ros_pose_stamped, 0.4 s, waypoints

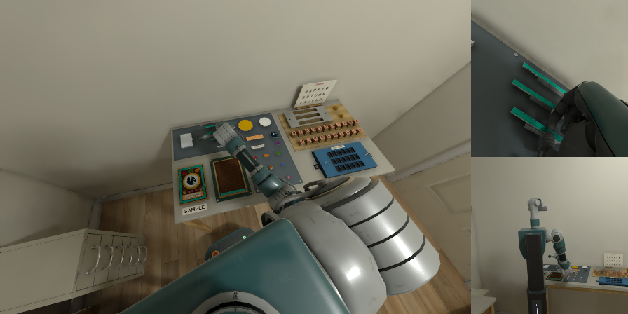R 573 -195 9, 10 -4 -99, 94 -32 11, 0, tips 18 35 106, 19 54 108, 7 44 68, -10 41 61, -22 40 55. Base. Head -28 60. Camera 111 -34 667, 44 -23 -87, -46 -89 0
pose: {position: {x: 0.5725, y: -0.1948, z: 0.0088}, orientation: {x: 0.812, y: 0.582, z: 0.029, w: 0.045}}
gripper: {position: 0.0000}
thumb: {thumb_x: 0.0177, thumb_y: 0.0349, thumb_z: 0.1060}
index: {index_x: 0.0188, index_y: 0.0540, index_z: 0.1077}
middle: {middle_x: 0.0067, middle_y: 0.0438, middle_z: 0.0679}
ring: {ring_x: -0.0102, ring_y: 0.0410, ring_z: 0.0607}
little: {little_x: -0.0216, little_y: 0.0400, little_z: 0.0550}
base: {forward: 0.0000, left: 0.0000, turn_left: 0.000}
head: {pan: -0.482, tilt: 1.055}

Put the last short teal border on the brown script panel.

pose: {position: {x: 0.5729, y: -0.1945, z: 0.0178}, orientation: {x: 0.812, y: 0.582, z: 0.029, w: 0.045}}
thumb: {thumb_x: 0.0182, thumb_y: 0.0377, thumb_z: 0.1048}
index: {index_x: 0.0190, index_y: 0.0521, index_z: 0.1065}
middle: {middle_x: 0.0066, middle_y: 0.0437, middle_z: 0.0673}
ring: {ring_x: -0.0102, ring_y: 0.0415, ring_z: 0.0595}
little: {little_x: -0.0212, little_y: 0.0399, little_z: 0.0549}
base: {forward: 0.0000, left: -0.0001, turn_left: 0.000}
